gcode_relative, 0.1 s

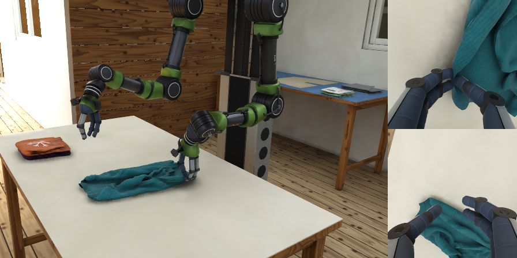R 597 -178 163, 9 0 -100, -87 -49 -8, 32, tips 0 -25 145, 12 24 147, -12 24 147. L 364 139 34, 0 -2 -100, 0 -100 2, 0, tips 0 10 146, 12 -6 147, -12 -4 147. Base. Camera 1194 1069 609, -65 -70 -30, -74 67 3

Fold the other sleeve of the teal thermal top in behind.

T1 G91 G1 X0.0 Y0.0 Z0.0 A0.0 B0.0 C0.0 S31.9
T2 G91 G1 X-0.6 Y-4.2 Z1.4 A2.4 B-0.1 C-0.3 S0.1
